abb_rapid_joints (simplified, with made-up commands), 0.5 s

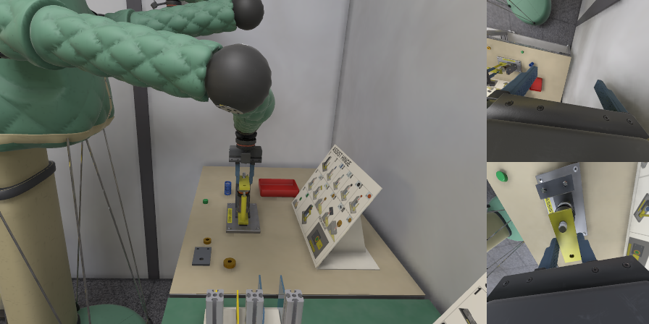R joints 83 23 -110 109 -105 71 0, 624 49 169, 0 0 -100, 100 1 0, 35. L joints 99 -7 63 137 64 102 46, 302 578 641, 0 0 -100, 0 100 0, 110. Torso joints 864. Base. Camera 586 -992 602, 3 94 -33, 100 -2 3
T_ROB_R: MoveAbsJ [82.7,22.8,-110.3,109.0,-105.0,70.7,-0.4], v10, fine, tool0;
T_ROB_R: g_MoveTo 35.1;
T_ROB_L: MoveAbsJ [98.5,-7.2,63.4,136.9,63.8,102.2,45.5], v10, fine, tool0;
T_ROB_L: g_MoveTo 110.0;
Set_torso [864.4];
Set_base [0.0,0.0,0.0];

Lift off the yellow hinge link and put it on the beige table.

T_ROB_R: MoveAbsJ [87.1,31.0,-109.6,113.5,-101.6,71.8,-5.6], v200, fine, tool0;
T_ROB_R: g_MoveTo 0.0;
T_ROB_L: MoveAbsJ [98.6,-7.3,63.2,136.9,63.7,102.3,45.6], v10, fine, tool0;
Set_base [0.0,-0.1,0.0];
